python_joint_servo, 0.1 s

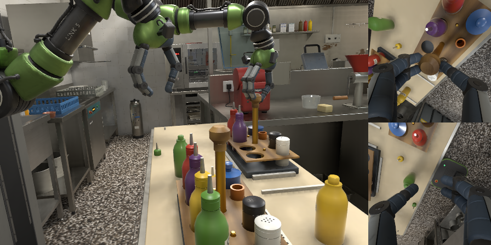R joints 7 -5 141 22 -100 155, 416 -222 1183, 0 0 -100, -88 -47 0, 38, tips 0 -28 145, 12 27 147, -12 26 146. L joints -22 58 31 -17 -73 -130, 718 -35 1121, -26 -13 -96, 87 41 -29, 29, tips 0 24 145, 12 -21 147, -12 -21 146. Torso joints 827. Base. Camera 415 -814 1238, 9 97 -23, 99 -11 -5
right.servo_j([0.124, -0.096, 2.453, 0.387, -1.740, 2.713])
right.gripper.move(0.038)
right.move_thumb(0.000, -0.028, 0.145)
right.move_index(0.012, 0.027, 0.147)
right.move_middle(-0.012, 0.026, 0.146)
left.servo_j([-0.385, 1.009, 0.545, -0.304, -1.279, -2.265])
left.gripper.move(0.029)
left.move_thumb(0.000, 0.024, 0.145)
left.move_index(0.012, -0.021, 0.147)
left.move_middle(-0.012, -0.021, 0.146)
torso.move(0.827)
base.move(0.000, 0.000, 0.000)

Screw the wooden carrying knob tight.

right.servo_j([0.124, -0.098, 2.456, 0.387, -1.740, 2.713])
right.move_middle(-0.012, 0.027, 0.147)
left.servo_j([-0.385, 0.996, 0.573, -0.113, -1.160, -2.848])
left.gripper.move(0.014)
left.move_thumb(0.000, 0.017, 0.144)
left.move_index(0.012, -0.016, 0.145)
left.move_middle(-0.012, -0.017, 0.145)
